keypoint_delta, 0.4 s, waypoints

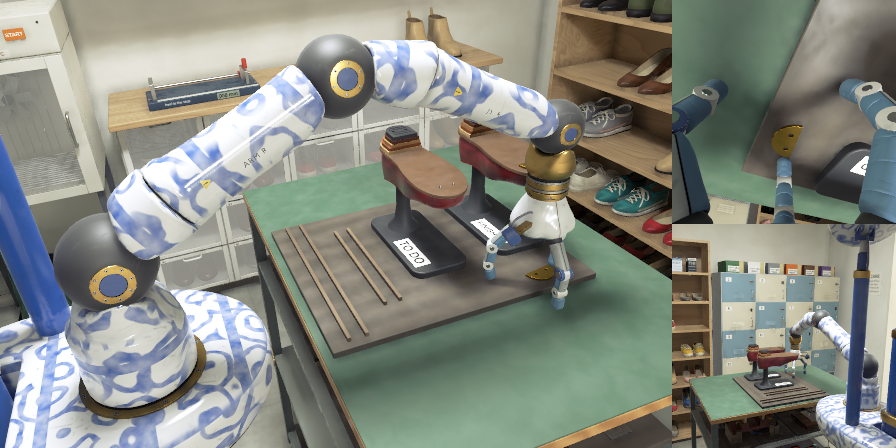R 278 538 722, -2 100 -1, -24 1 97, 115, tips 0 -65 147, 57 32 147, -57 33 147. Base. Camera 566, -4 50 86, 100 7 0

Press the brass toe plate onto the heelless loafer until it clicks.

R477500485504501499499499507t500500500i500501500m499500500 B500500500
